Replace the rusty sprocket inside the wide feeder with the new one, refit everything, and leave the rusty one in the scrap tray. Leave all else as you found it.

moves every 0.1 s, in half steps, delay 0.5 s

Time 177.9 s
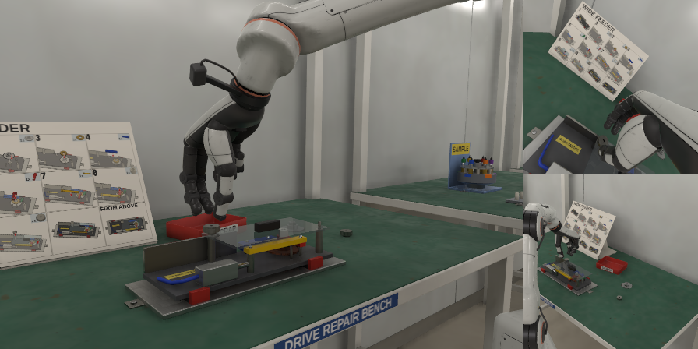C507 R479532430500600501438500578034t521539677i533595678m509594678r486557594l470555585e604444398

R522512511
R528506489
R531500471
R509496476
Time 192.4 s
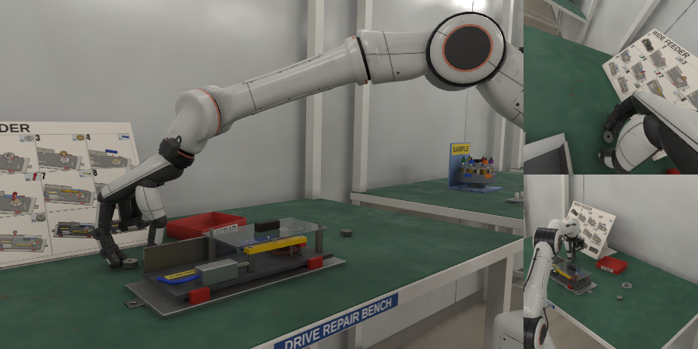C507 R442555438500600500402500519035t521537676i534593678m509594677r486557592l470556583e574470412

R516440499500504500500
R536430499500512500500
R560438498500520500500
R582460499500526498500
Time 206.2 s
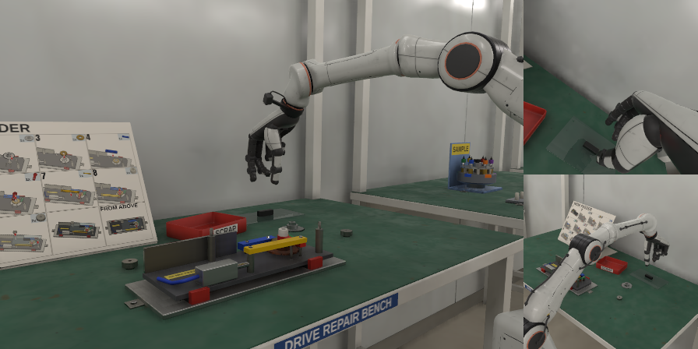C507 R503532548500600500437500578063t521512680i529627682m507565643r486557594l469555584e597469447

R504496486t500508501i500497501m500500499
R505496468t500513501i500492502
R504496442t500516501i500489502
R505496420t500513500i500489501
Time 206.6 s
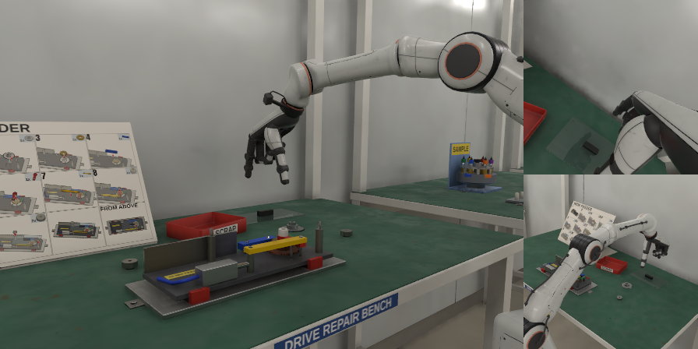C507 R503532548500600500437500578099t522485675i522649676m509562607r486557594l469555584e597469447

R507496402t500513500i500488500
R506496394t500514500i500489500
R506498390t500515500i500489500
R506498394t500513495i500489500
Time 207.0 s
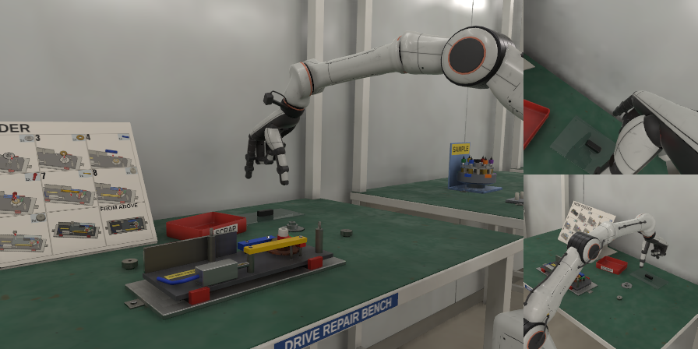C507 R503532543500600500437500578086t522495676i522643678m509562606r486557594l469555584e599463442

R506498394t500510491i500489500
R506498394t500508486i500489497
R506498390t500505490i500489489
R506498392t501504491i501488482
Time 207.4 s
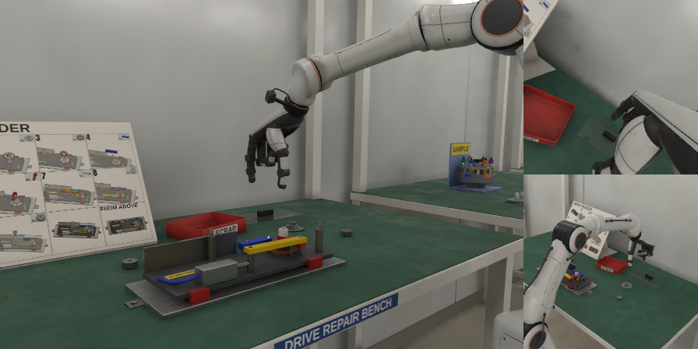C507 R504532521499600501437499578061t522512676i522628678m509562606r486557594l469555584e606450427

R506498392t502508491i502489482
R506498392t502513493i502490489
R506498392t501511496i501490496
R504498394i500494499
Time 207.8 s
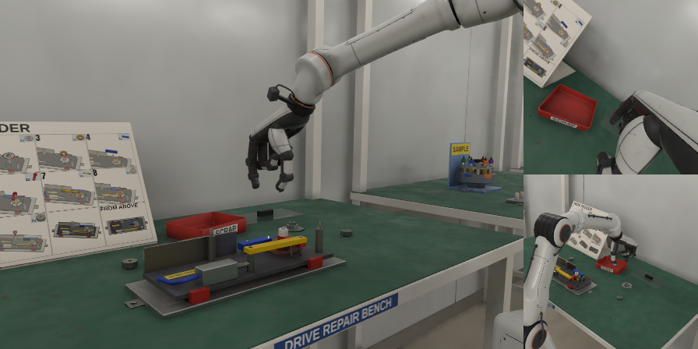C507 R505532501499600501437498578042t522525668i522615678m509562606r486557594l469555584e611444417

R504498394i500495500
R504498392t500501500
R506498392t500499499i500498499
R506498394t500505497i501494497m500500497r500501497l501501498
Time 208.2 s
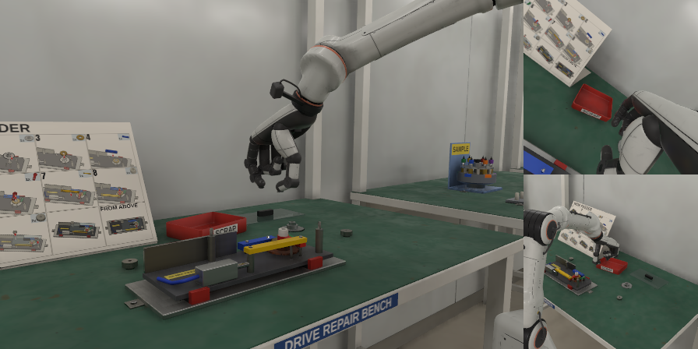C507 R506532474499600501437498578021t524537655i524598657m509562606r486557594l469555584e621438405

R505498402t500499500i500499500m499500500r500501500l501500500
R503500414t501504499i501495499m500500498r500501499l501500499
R502506440t500499502i499502502m500500502r500500502l500500501
R501512470l500500501
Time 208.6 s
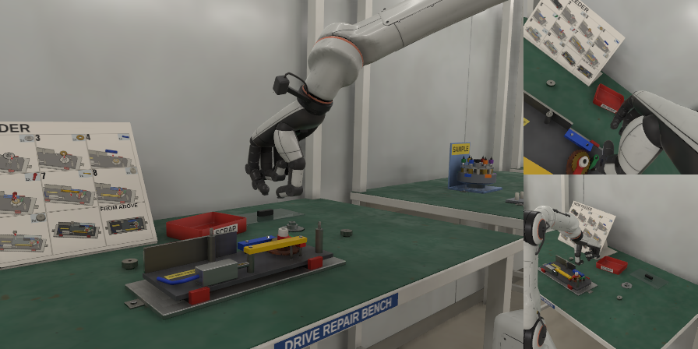C507 R507532450499600501437498578014t524542655i524592657m509562605r486557594l469555584e628436398

R500508488
R500502498i500501500
hold
hold
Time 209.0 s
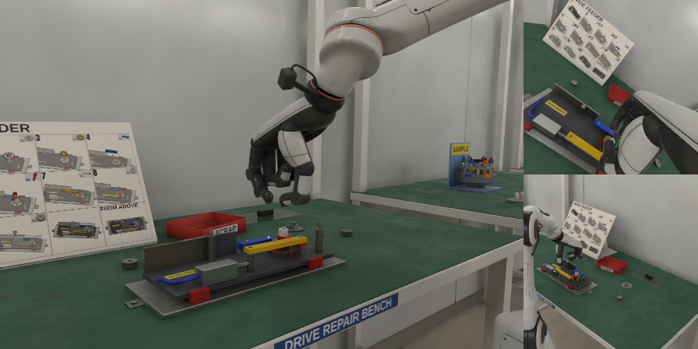C507 R508532429499600502437498578010t524544653i525588655m509561604r486557593l470555584e631435395

hold
hold
hold
R502500502
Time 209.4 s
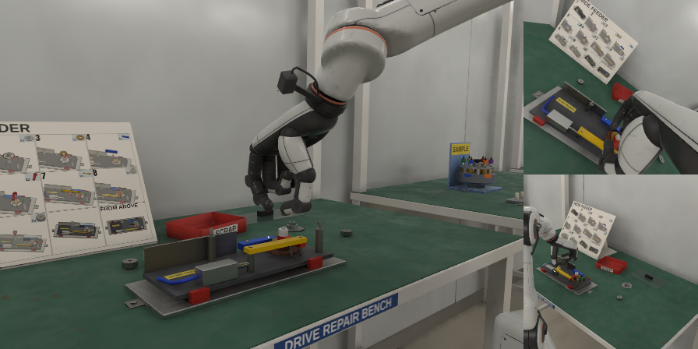C507 R507534427500600501437499578012t524543655i524591657m509561605r486557594l470555585e630436395

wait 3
R502510500
R500524500
R500536500
R502544500
R502546500
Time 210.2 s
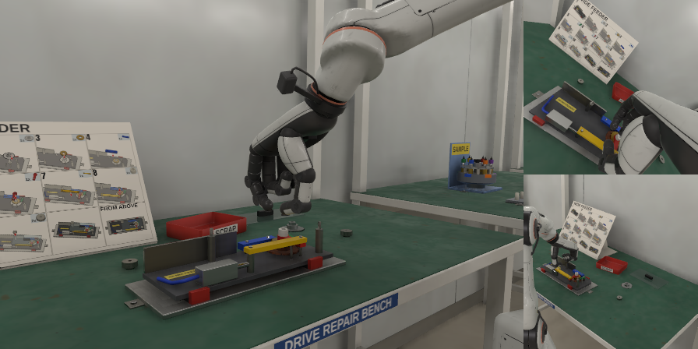C507 R507534427500600500437500578012t524543655i525591657m509561605r486557594l470555585e630436395

R502542500
R502532500
R502518500
hold
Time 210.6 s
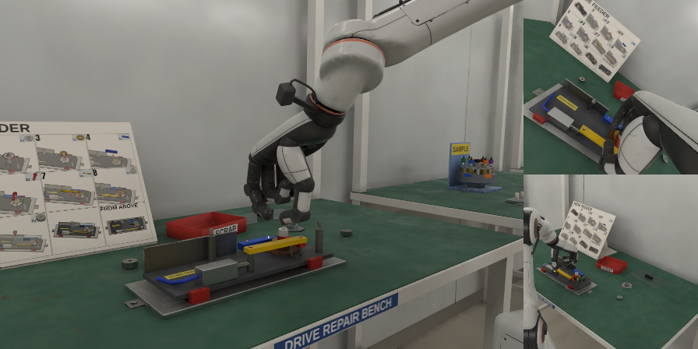C507 R507541427500600500437500578012t524543655i525591657m509561605r486557594l470555585e627436396

R502500502
hold
hold
Rt500503500i500497500
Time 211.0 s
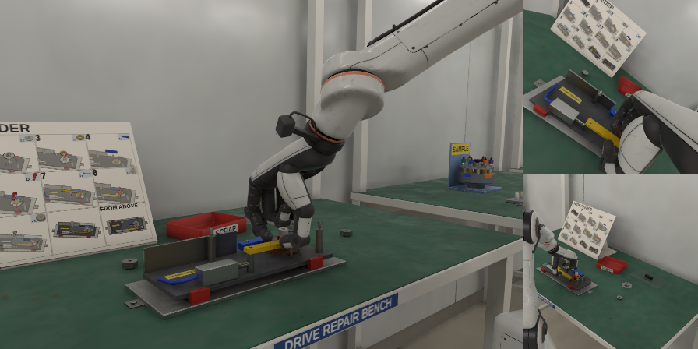C507 R507549427500600500437500578012t524543655i525591657m509561605r486557594l470555585e623437396

Rt500505500i500495500
Rt500505500
Ri501495500
Rt500498500i501495500
Ri501495500
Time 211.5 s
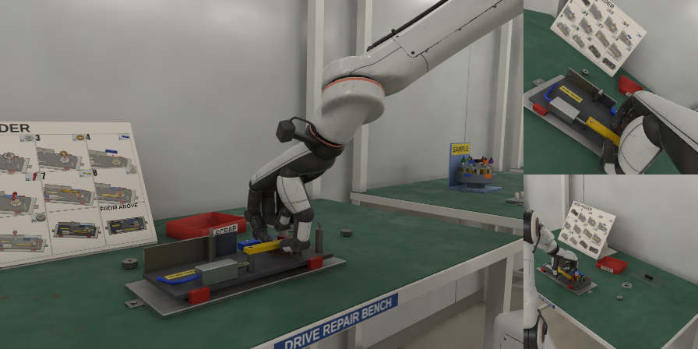C507 R507550427500600500437500578011t524543655i525590657m509561605r486557594l470555585e623437396

Ri500495500
Ri500495500
Rt500499500i500494500
Rt501507498i501495497m500500499r499500499l500500499
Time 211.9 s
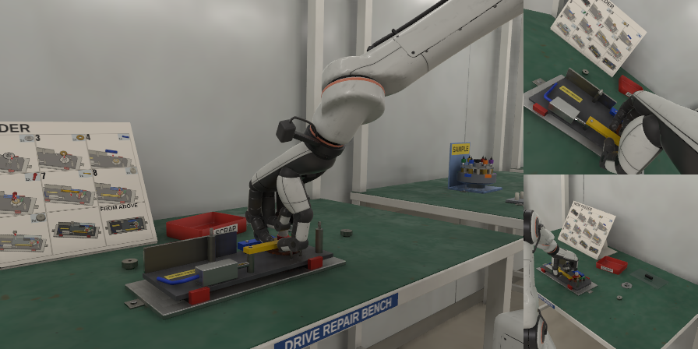C507 R507550427500600500437500578005t524547655i526584657m509561605r486557594l470555585e623437396

Rt501513496i502491494m500500496r499500496l501500496
Rt502517493i503487491m500499495
Rm500500495r500500496l501501496
R502494500t502515494i503486492m500500495r500500496l501501496
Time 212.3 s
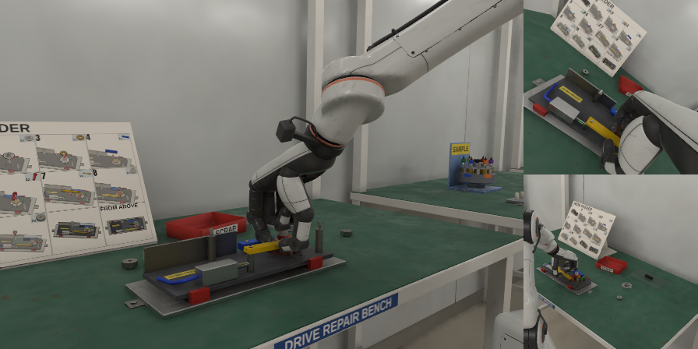C507 R507550427500600500437500578005t524545655i526580658m509561605r486557594l470555585e623437396

R502488500m500500495r500501496
R502482500m500500496r500501496l501501497
R502476498t501514494i501485492m500500496r500501496l500501497
R502470498m500500496r500501496l500501497
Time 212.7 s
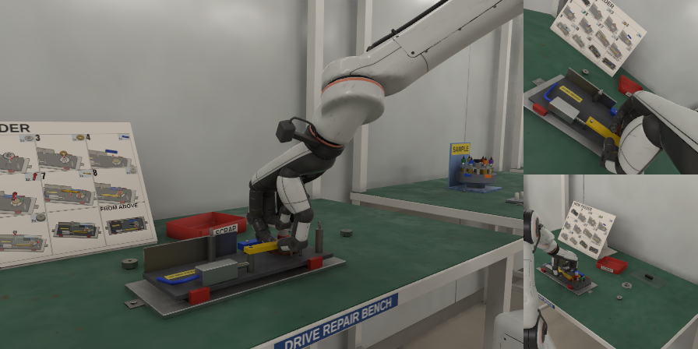C507 R507550427500600500437500578000t525548654i526579657m509561600r486557590l470556581e623437396

R504466494
R517466475m500501497r500501497l500501497
R530472451
R542486433m500502498r499502498l500501498
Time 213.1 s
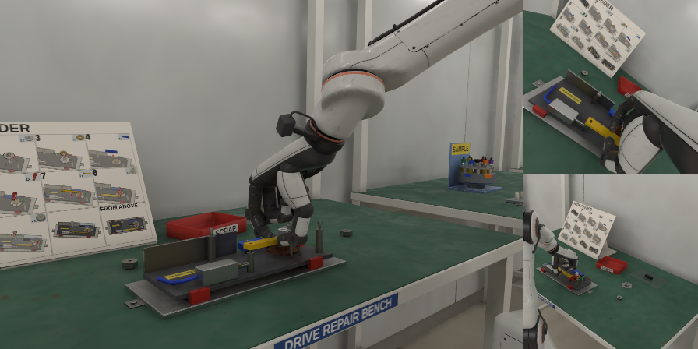C507 R507547427500600500437500578000t525549654i527580657m509561595r486558585l470557576e625437396

R546504424
R542532435
R532556449m500501499r500502499
R519568471
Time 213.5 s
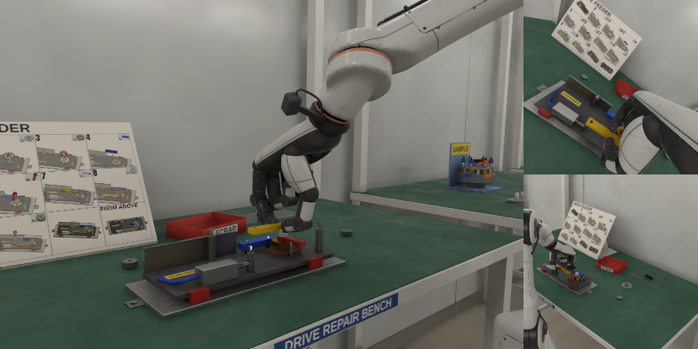C507 R510540423499600500437499578001t524549654i526580657m509562591r486558581l469558573e629436395

R510568488
R504552496
R502530500
R502512500
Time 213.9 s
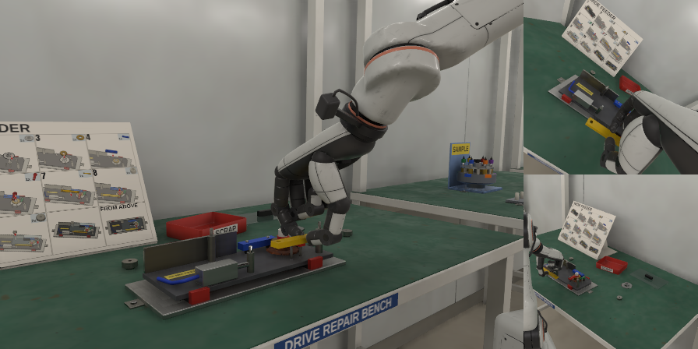C507 R519546407499600501437499578002t524549654i526580657m509563589r486560580l469559572e636435394

hold
R502498500
hold
hold
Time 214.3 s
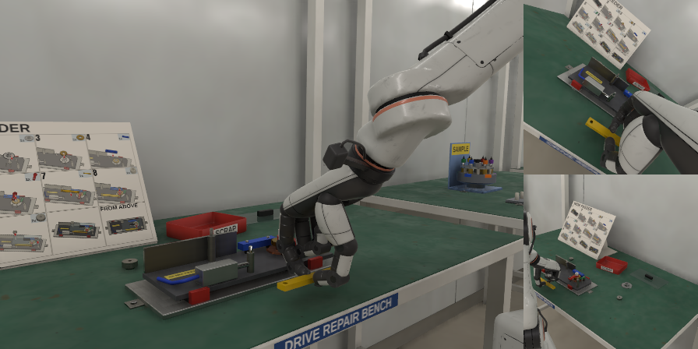C507 R520557405500600500437500578002t524549654i526580657m509564589r486561579l469559572e630436393

R502506502
R502514502
R500518500
R502518500
R502516500
R502510502
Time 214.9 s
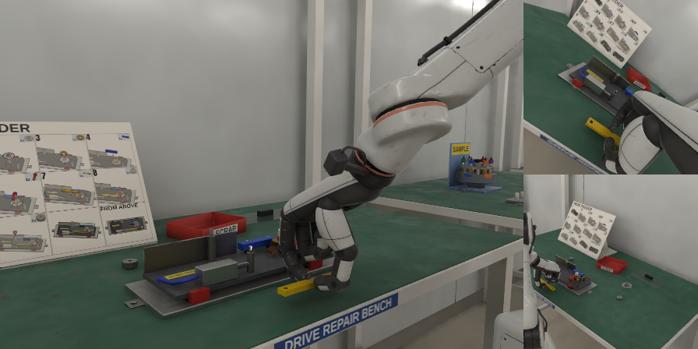C507 R520558405500600500437500578002t524549654i526580657m509564589r486561579l469559572e630436393

hold
R502504500t503514494i503486493
hold
hold
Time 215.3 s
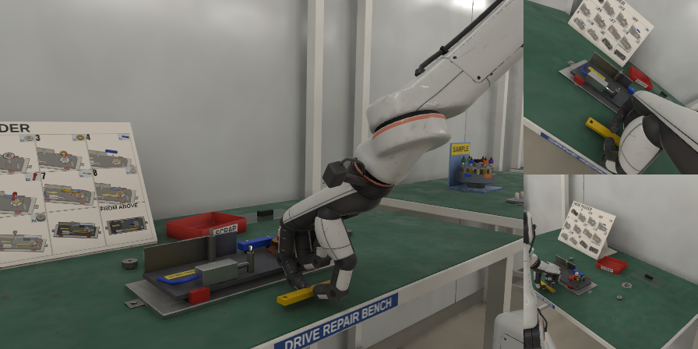C507 R520562405500600500437500578002t524549654i526580657m509564589r486561579l469559572e627436392

Rt501507497i501493497
Rt499500500i499500500
Rt500499500i499501500
R502504502t500499500i499502500
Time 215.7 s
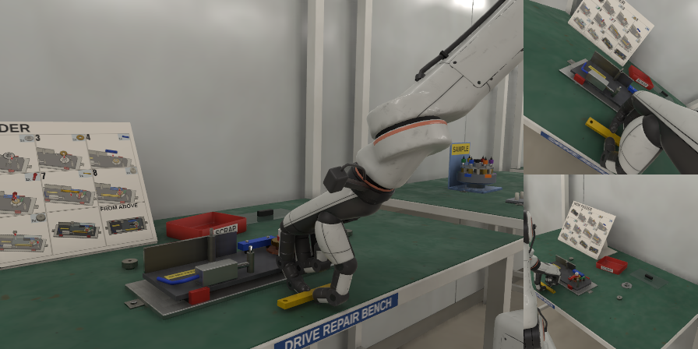C507 R520563405499600500437499578002t524549654i527579656m509564589r486561579l469559572e627436392

Rt500499499i499503500
Rt500498500i499503501
Rt500492501i498512501m500498506r500497504l501498504
Ri498513501m500497510r500496505l500498505
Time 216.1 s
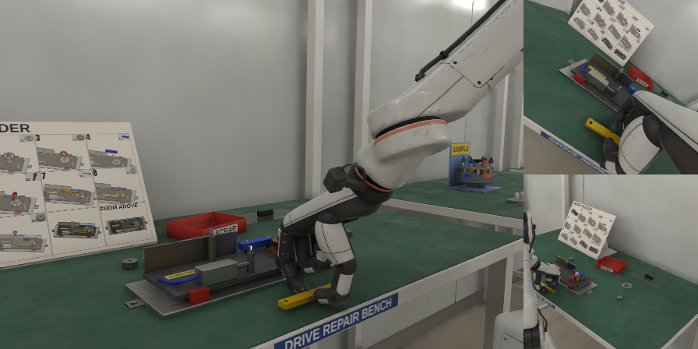C507 R520563405499600500437499578004t524546655i526580656m509564589r486561579l469559572e627436392

Rt501492501i498514501m500498512r500497509l501498509
Ri499509501m500500509r500499506l501499506
R504498500m500501506l500500504
R504486500t500503500i499503501m499501504r500500506l501499504
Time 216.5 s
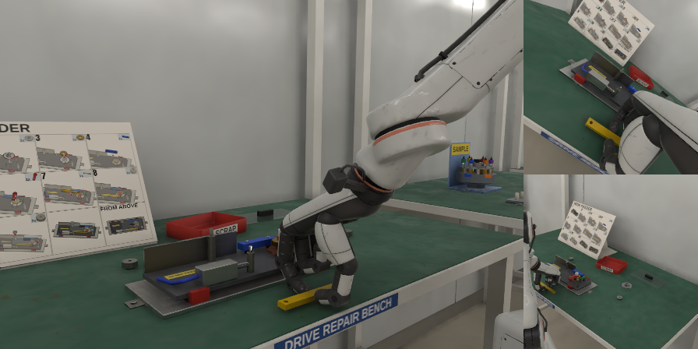C507 R520563405499600500437499578007t524545654i526581655m509564589r486561580l469559572e627436392

R502472500t500509498i500495499m500500501r500500503l501499502
R500462502t501515496i502488496m500500496r500501499l501500498
R502456502t502517494i503484494r500500496
R502454502t500497502i500500502m500500502r500500502l500500502
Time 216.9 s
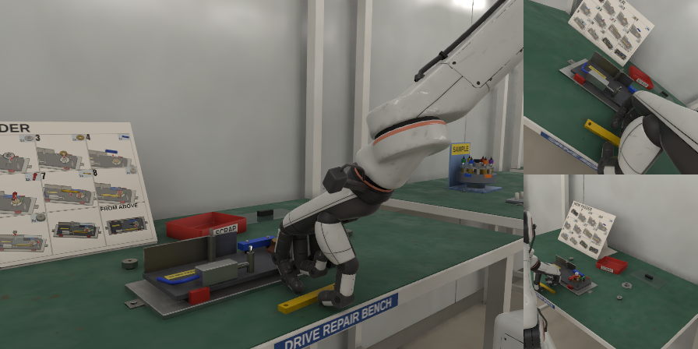C507 R520563405500600500437500578021t524537655i524596656m509562603r486557589l469556581e627436392

R496446508t499493502i499502502m500500503r500499503l500499503
R489434520t499489504i499507504m500500503
R479436541i499502501m500500502r500500502l500500501
R466454565t500498501
